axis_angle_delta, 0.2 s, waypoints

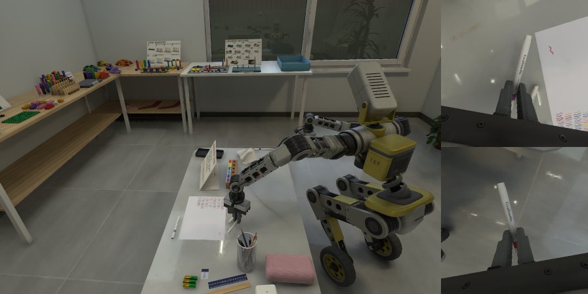R 500 -50 53, 0 0 -100, 100 2 0, 10. L 105 694 57, 0 0 -100, 85 53 0, 10. Base. Camera -654 1092 919, 80 -35 -49, -42 -91 -4

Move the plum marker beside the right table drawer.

right position: 0.0 0.0 0.0; gripper: 0.0
left position: 0.0 0.0 -1.0; rotation: -0.09 0.23 -0.97 0.1; gripper: 0.0
base: 0.0 0.0 0.0
